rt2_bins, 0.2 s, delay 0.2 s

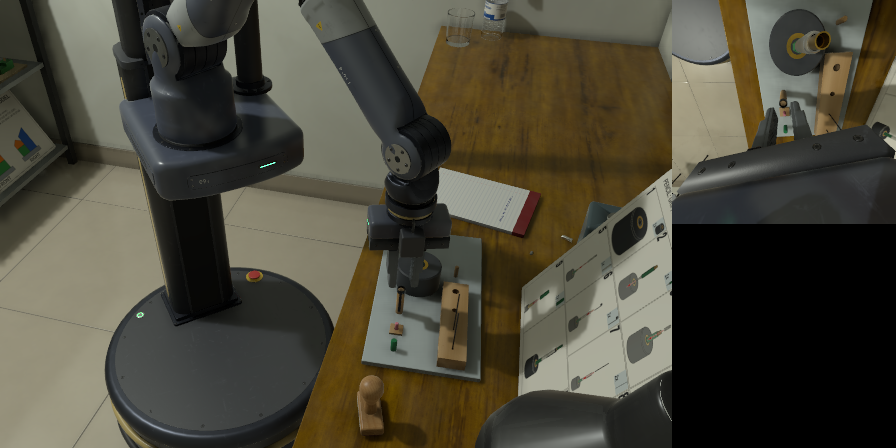R 525 156 85, 0 0 -100, 43 90 0, 22. Base. Camera 1078 -259 716, -69 38 -61, 47 88 1

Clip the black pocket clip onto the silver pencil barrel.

0 128 128 128 128 128 128 205 128 128 128
